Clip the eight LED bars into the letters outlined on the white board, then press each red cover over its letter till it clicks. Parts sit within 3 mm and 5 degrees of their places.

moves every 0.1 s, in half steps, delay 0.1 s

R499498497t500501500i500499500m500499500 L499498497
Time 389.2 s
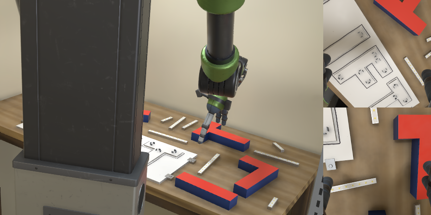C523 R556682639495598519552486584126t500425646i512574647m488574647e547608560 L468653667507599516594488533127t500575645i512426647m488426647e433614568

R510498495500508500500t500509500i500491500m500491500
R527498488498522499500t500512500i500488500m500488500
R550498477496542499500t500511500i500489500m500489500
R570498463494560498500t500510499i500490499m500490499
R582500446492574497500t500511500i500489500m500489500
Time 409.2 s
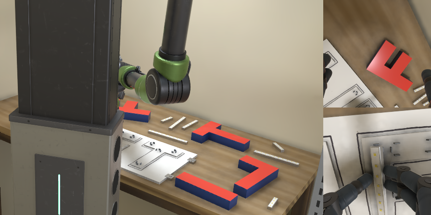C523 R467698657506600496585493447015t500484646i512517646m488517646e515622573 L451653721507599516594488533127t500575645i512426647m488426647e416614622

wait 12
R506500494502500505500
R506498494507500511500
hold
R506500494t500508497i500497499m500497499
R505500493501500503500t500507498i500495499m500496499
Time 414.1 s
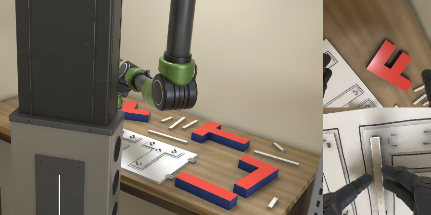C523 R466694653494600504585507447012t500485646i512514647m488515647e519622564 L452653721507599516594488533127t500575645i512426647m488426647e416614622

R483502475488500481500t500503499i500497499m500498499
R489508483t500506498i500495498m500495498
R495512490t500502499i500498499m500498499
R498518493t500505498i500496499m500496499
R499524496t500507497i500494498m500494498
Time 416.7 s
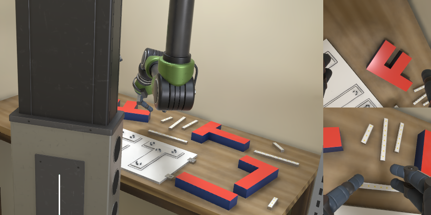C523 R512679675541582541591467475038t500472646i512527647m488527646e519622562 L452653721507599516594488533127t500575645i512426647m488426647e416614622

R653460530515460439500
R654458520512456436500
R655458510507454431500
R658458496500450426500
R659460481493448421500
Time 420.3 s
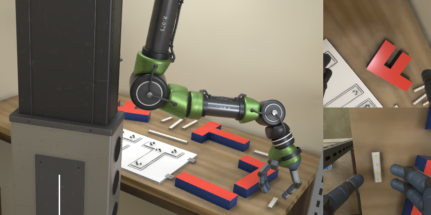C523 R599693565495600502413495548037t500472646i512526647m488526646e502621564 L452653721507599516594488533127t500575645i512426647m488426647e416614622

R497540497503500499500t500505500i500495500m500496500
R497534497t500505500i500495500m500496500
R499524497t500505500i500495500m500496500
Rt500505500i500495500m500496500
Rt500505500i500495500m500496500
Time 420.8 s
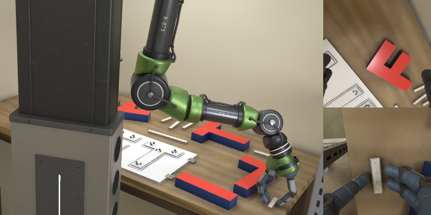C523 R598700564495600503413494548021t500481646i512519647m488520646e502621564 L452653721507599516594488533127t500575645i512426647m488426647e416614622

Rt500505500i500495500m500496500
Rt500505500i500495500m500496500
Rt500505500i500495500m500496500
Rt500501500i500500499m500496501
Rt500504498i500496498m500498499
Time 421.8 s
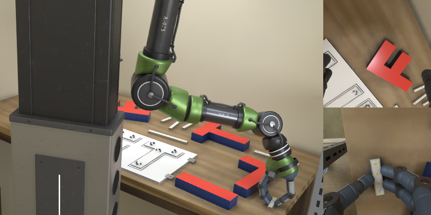C523 R598701564495600503413494548008t500488645i512513646m488514646e502621564 L452653721507599516594488533127t500575645i512426647m488426647e416614622

R499472504500498500500
R499444515500496500500t500515493
R499422546500488500500
R495418581500478500500
R488430614503470499500
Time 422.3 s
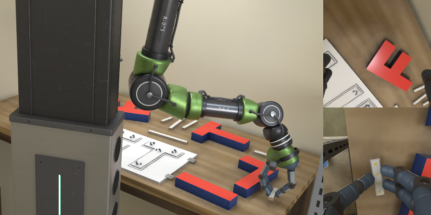C523 R598693568495600503411495545008t500488645i512513647m488514646e501621563 L452653721507599516594488533127t500575645i512426647m488426647e416614622

R481448635503464499500
R469468644504462499500
R460480647504460499500
R447490647504460501500
R436494643504460501500
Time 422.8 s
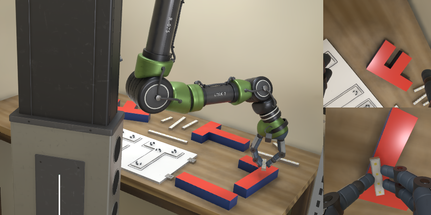C523 R593684595496600502402495522008t500488645i512513647m488514646e502620558 L452653721507599516594488533127t500575645i512426647m488426647e416614622

R423498636506460502500
R412500630506460500500
R402500623506460500500
R393500618504460501500
R386500609504462501500
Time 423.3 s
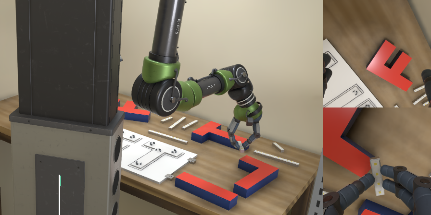C523 R577684622495600503400495494008t500488645i512513647m488514646e507621553 L452653721507599516594488533127t500575645i512426647m488426647e416614622

R379500600506462502500
R371500591505462504500
R364500580505460504500
R359500570503460503500
R353500559503460503500
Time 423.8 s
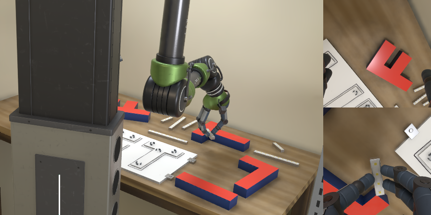C523 R553684642493600503405495468008t500488645i512513647m488514646e513621552 L452653721507599516594488533127t500575645i512426647m488426647e416614622

R348500547503462503500
R345500537503462503500
R343500526503462503500
R342500515503462503500
R342502502503462503500t500514494i500485494m500487495
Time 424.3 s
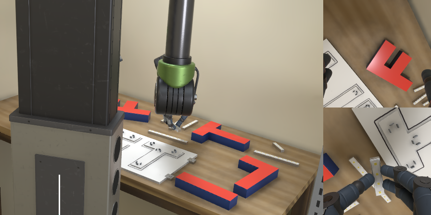C523 R523684651492600503417495444008t500488645i512513647m488514646e519621553 L452653721507599516594488533127t500575645i512426647m488426647e416614622

R342502492502462505500
R343506477502462505500
R346512468501462504500
R352522457501464504500
R362532452501466504500
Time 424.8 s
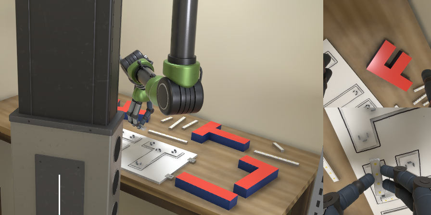C523 R492685648490600502434495425008t500488645i512513647m488514646e522622556 L452653721507599516594488533127t500575645i512426647m488426647e416614622

R392544458501472504500
R426550468501480503500
R460540480
R482524490
hold
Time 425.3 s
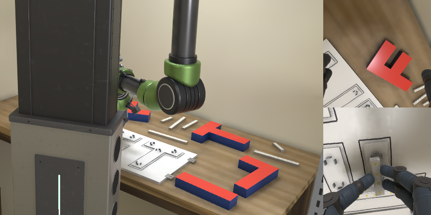C523 R474693642489599501447495416008t500488645i512513647m488514646e523622559 L452653721507599516594488533127t500575645i512426647m488426647e416614622

hold
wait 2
R501504498500504500500
R501508498499508502500
R503514499
R503514497
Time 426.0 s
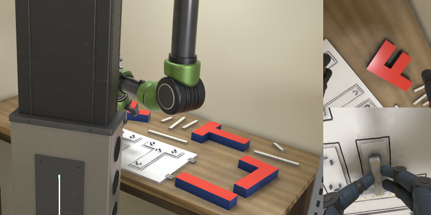C523 R474694642488599501446494416008t500488645i512513647m488514646e523622559 L452653721507599516594488533127t500575645i512426647m488426647e416614622

R503512497
R504508495501502498500
R501510498495502490500
R498510499489500482500
R496508501489500483500
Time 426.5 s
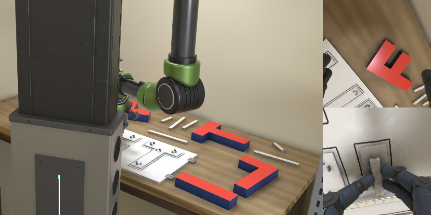C523 R475697641489599500444494418008t500488645i512513647m488514646e522622560 L452653721507599516594488533127t500575645i512426647m488426647e416614622

R498504499
hold
hold
hold
R501500498t500511496i500489496m500490496
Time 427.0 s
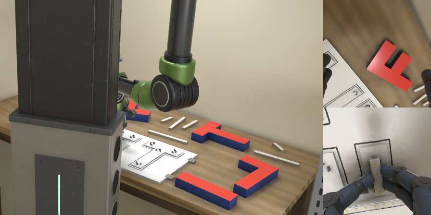C523 R474697642496600495443494418008t500488645i512512646m488514646e519622564 L452653721507599516594488533127t500575645i512426647m488426647e416614622

R501498498t500504499i500496499m500497499
Rt500499500i500501500m500501500
R501494498t500498500i500502500m500502500
R501486498t500497500i500503500m500503500
R501478496t500496500i500504500m500504500
R501480496
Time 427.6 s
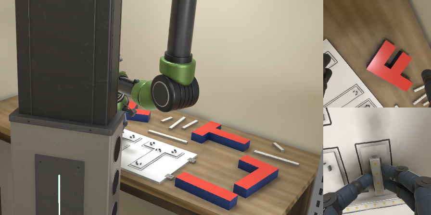C523 R474696642497600495443494418014t500484645i512515647m488517646e519622564 L452653721507599516594488533127t500575645i512426647m488426647e416614622

Rt500497500i500503500m500501500
Rt500498500m500501500
Rt500498500
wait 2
R498494499500498500500t500504500i500495500m500496500
R498492499500496500500t500505500m500495500
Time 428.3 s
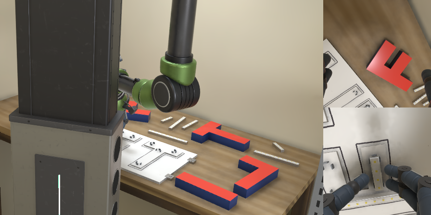C523 R474694641496600495443494418022t500480645i512519647m488519646e520622563 L452653721507599516594488533127t500575645i512426647m488426647e416614622

R499492497500494500500t500505500i500494500
R499496497501494498500t500505500i500494500m500495500
R499502497501494498500t500505500m500495500
R499506497500494500500t500502500i500499500m500498500
R499508497t500505498i500496498m500496499
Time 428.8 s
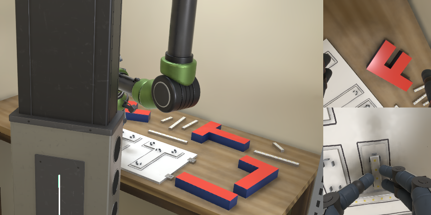C523 R474694641497600495446495416007t500488645i512511647m488512647e520622563 L452653721507599516594488533127t500575645i512426647m488426647e416614622

R499512497t500501500i500499500m500498500
R501518498t500505498i500495498m500496498
R501524498t500510496i500492497m500492497
R501524498t500499501i500501500m500500501
R501528496t500498501m500502501
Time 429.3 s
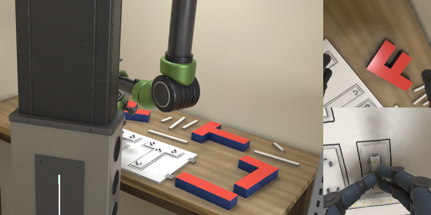C523 R474696642497600495447494415000t500492643i512509646m488509645e520622563 L452653721507599516594488533127t500575645i512426647m488426647e416614622

R501528496t500503499i500495499m500497499
Rt500509496i500490497m500492497
Rt500512494i500488495m500490496
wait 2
R501508496t500509496i500490497m500492497
R503488497t500497500i500501500m500502500
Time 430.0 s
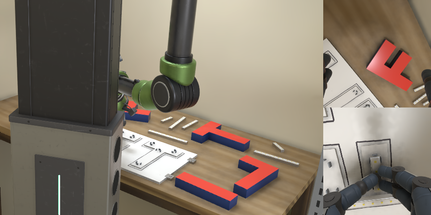C523 R474696642497600495448494415000t500493643i512510645m488509645e520622564 L452653720507599516594488533127t500575645i512426647m488426647e416613622

R513466498501502498500t500484502i500513501m500514501
R532444500503504499500t500479503i500518502m500518502
R569434503509508503500m500516502
R608438506517514506500
R641452509531518509500t500497500i500504500
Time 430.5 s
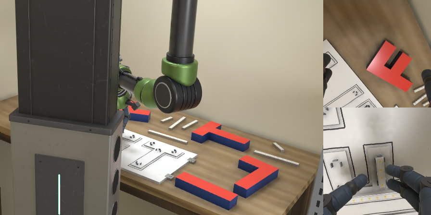C523 R478690642497600497446495416031t500475645i512523647m488523646e522622560 L451653721507599515594488533127t500575645i512426647m488426647e416614622

R654466513544520509500
R660478513557522505500
R660484513566522500500
R661488512570522493500
R657490510567522485500
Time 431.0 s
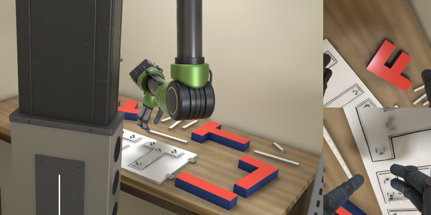C523 R508683646493596526435516426038t500472645i512527647m488527647e528617537 L452653721507599516594488533127t500575645i512426647m488426647e416614622

R654492509558524480500
R653496511545524475500
R654498515528524476500
R655502518509526480500
R658502521489526488500
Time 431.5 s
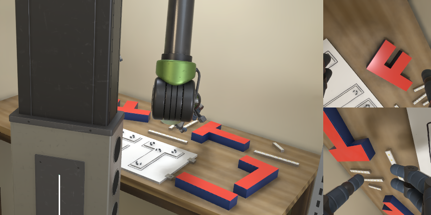C523 R540681649511580559428548449038t500472645i512527647m488527647e516614527 L452653721507599516594488533127t500575645i512426647m488426647e416614622

R662502522474526495500
R653500522465524505500
R640500519460522512500
R633502519455518518500
R639504521450518527500
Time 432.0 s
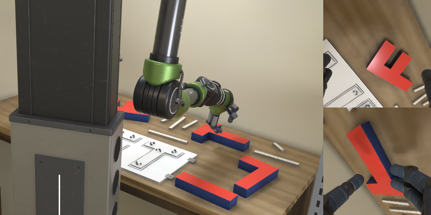C523 R571682653522587543421542455038t500472645i512527647m488527647e509620546 L452653721507599516594488533127t500575645i512426647m488426647e416614622

R650506525446518534500
R657508525449518537500
R659512524453518537500
R658518521464518530500
R642526518476516521500
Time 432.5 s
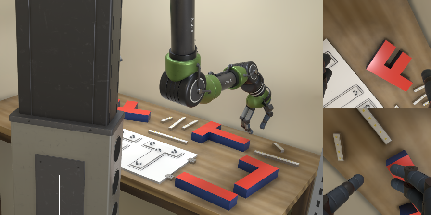C523 R600685658505599509410508458038t500472645i512527647m488527647e528621578 L452653721507599516594488533127t500575645i512426647m488426647e416614622

R604538511485514512500
R564540503
R530528500
hold
hold
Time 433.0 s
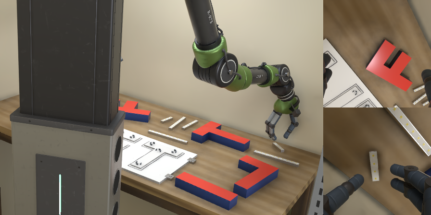C523 R621692660495600497406494465038t500472645i512527647m488527647e548612595 L452653721507599516594488533127t500575645i512426647m488426647e416614622

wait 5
R498498499
hold
hold
hold
R497512497t500502500i500497500m500497500
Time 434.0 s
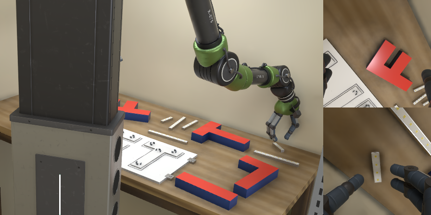C523 R621692660495600498406495465038t500472645i512527647m488527647e549612596 L452653721507599516594488533127t500575645i512426647m488426647e416614622

R497528497502500501500t500504500i500495500m500495500
R495540496t500504500i500495500m500495500
R497540497t500504500i500495500m500495500
R497532497t500504500i500495500m500495500
R499522497t500504500i500495500m500495500
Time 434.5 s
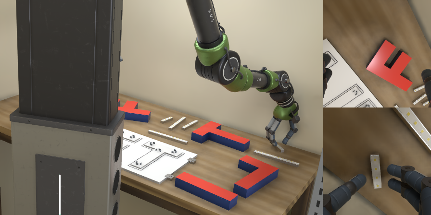C523 R621698660495600498406494465029t500476645i512522647m488522647e550611597 L452653721507599516594488533127t500575645i512426647m488426647e416614622

R499512497t500504500i500495500m500495500
Rt500504500i500495500m500495500
Rt500504500i500495500m500495500
Rt500504500i500495500m500495500
Rt500504500i500495500m500495500
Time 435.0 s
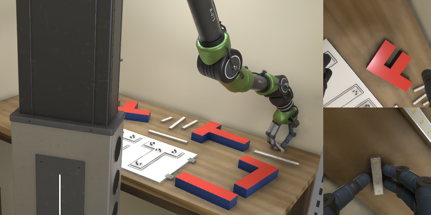C523 R621701660495600498406495465016t500482645i512515647m488515647e551610598 L452653721507599516594488533127t500575645i512426647m488426647e416614622

Rt500504500i500494500m500495500
Rt500499500i500499500m500499500
Rt500506498i500495498m500495498
Rt500512494i500491495m500490495
Rt500518492i500487494m500487494
R496494499t500516493
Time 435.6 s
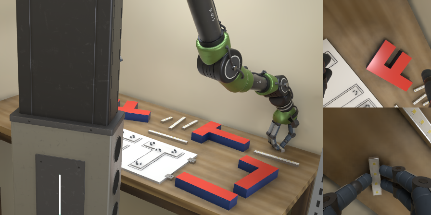C523 R621701660495600498406495465009t500485645i512511646m488511646e551610598 L452653721507599516594488533127t500575645i512426647m488426647e416614622

R492470497
R484444499500498500500
R454420497502494501500
R418414497502488501500
R382426493502484501500
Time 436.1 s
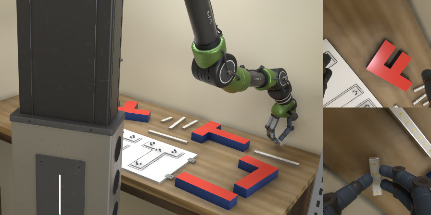C523 R617693660495600499407495464008t500485644i512511646m488511646e547613595 L452653721507599516594488533127t500575645i512426647m488426647e416614622

R360444494502480501500
R348466494503480503500
R343480494503478503500
R343490494503478503500
R343496494503478503500
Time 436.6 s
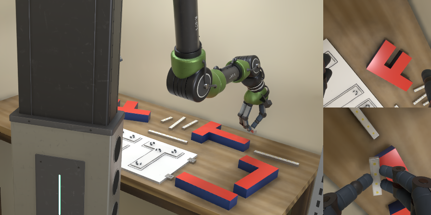C523 R590684659495600500413495452008t500485644i512511646m488511646e530620581 L452653721507599516594488533127t500575645i512426647m488426647e416614622

R343498494503478503500
R341498494503478503500
R341498494503478503500
R344498492503478503500
R344500492503478503500
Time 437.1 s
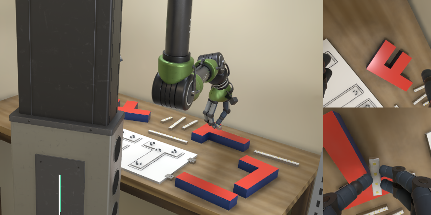C523 R558683659494600501421495439008t500485644i512511646m488511646e519622567 L452653721507599516594488533127t500575645i512426647m488426647e416614622

R344500492503476503500
R343500494502476505500
R345500495502478505500
R343500494502478505500
R343500494502478505500
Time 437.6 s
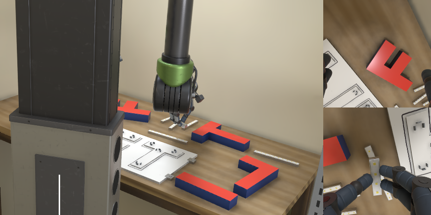C523 R527684658492600501432495427008t500485644i512511646m488511646e518622558 L452653721507599516594488533127t500575645i512426647m488426647e416614622

R343502494502478505500
R345508495502478505500
R347518496501478504500
R355530496501480503500
R387544497501484503500
